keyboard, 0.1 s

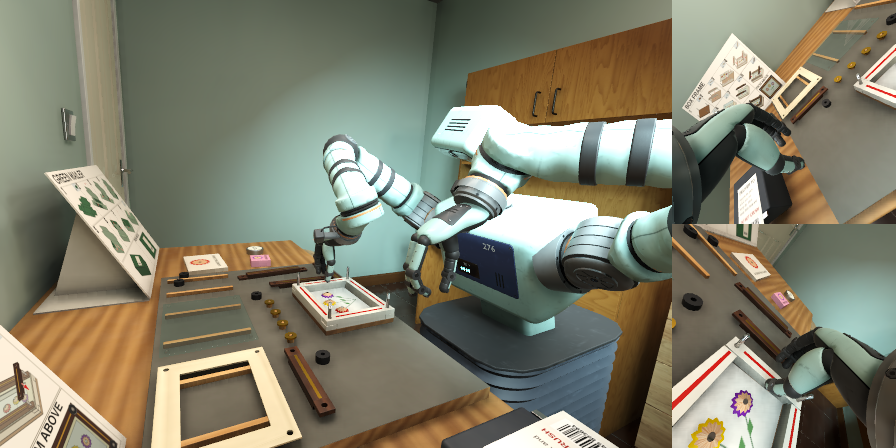R -15 245 697, -5 99 10, -42 -11 90, 27, tips 13 19 105, 18 59 106, 4 58 105. L 133 156 412, 0 100 0, 90 0 43, 30, tips 13 -16 105, 17 -64 107, 4 -54 102. Base. Camera 1131, 1 19 98, 100 -5 0

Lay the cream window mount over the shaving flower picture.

L> z25 thumb 0 7 -2 index -1 -6 -2 middle 0 0 -12
